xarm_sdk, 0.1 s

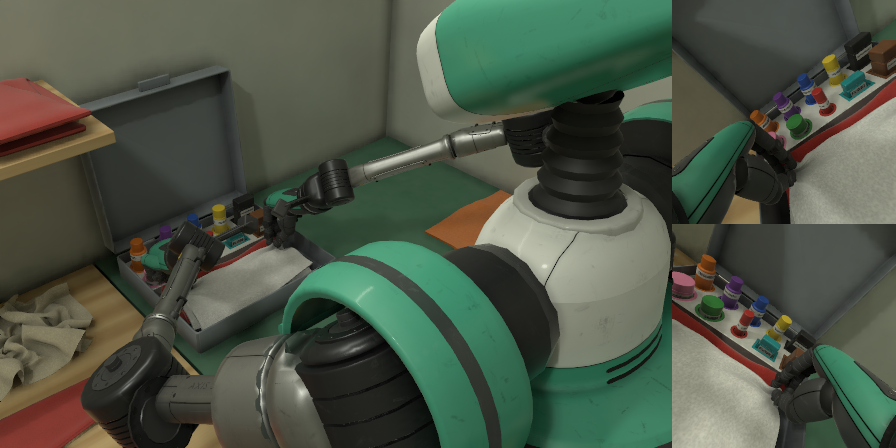R 668 -123 46, 16 6 -99, 99 5 16, 0, tips 20 43 123, 26 57 127, 6 48 122, -10 42 58, -22 40 52. L 668 84 42, 17 -5 -98, -99 1 -17, 0, tips 16 -38 123, 23 -52 126, 5 -48 123, -10 -41 58, -22 -41 52. Base. Camera -194 457 789, 63 -53 -56, -64 -77 0
right.set_servo_cartesian([668.3, -122.5, 45.7, 170.8, -3.1, 93.6])
right.set_gripper_position(0)
right.move_thumb(19.7, 43.3, 122.6)
right.move_index(25.8, 56.9, 127.3)
right.move_middle(5.9, 48.3, 122.2)
right.move_ring(-9.9, 41.7, 58.0)
right.move_little(-21.7, 40.2, 52.4)
left.set_servo_cartesian([668.3, 83.9, 42.3, -170.3, -2.9, -91.0])
left.set_gripper_position(0)
left.move_thumb(16.3, -38.0, 123.2)
left.move_index(23.5, -52.0, 126.1)
left.move_middle(4.8, -48.1, 122.9)
left.move_ring(-9.8, -41.3, 58.2)
left.move_little(-21.9, -40.6, 52.3)
base.move(0.0, 0.0, 0.0)

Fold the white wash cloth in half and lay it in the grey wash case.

right.set_servo_cartesian([668.4, -122.5, 45.4, 170.8, -3.1, 93.6])
right.set_gripper_position(182)
right.move_thumb(14.7, 27.2, 124.6)
right.move_index(23.8, 64.9, 125.3)
right.move_middle(5.9, 66.3, 125.2)
right.move_ring(-9.9, 41.4, 62.5)
right.move_little(-20.8, 39.3, 58.4)
left.set_servo_cartesian([668.4, 84.0, 41.9, -170.3, -2.9, -91.0])
left.set_gripper_position(182)
left.move_thumb(15.3, -28.0, 124.2)
left.move_index(23.5, -66.0, 125.1)
left.move_middle(6.8, -66.1, 124.9)
left.move_ring(-9.9, -40.6, 61.9)
left.move_little(-20.9, -38.6, 59.3)
base.move(0.1, 0.0, 0.0)
